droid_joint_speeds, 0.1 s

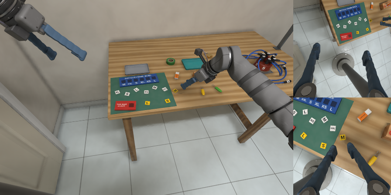R joints 59 27 -55 79 -138 86 -37, 680 -93 98, 29 41 -86, 79 -61 -3, 31. L joints 80 77 -51 117 -117 112 -2, 471 349 351, 35 -26 -90, -17 -96 22, 124. Camera 97 14 624, 65 12 -75, 18 -98 0

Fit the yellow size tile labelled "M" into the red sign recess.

[-0.02, 0.02, 0.00, 0.06, -0.05, -0.01, 0.09, 0.75, 0.00, 0.00, 0.00, 0.01, 0.00, 0.00, 0.00, 0.00]
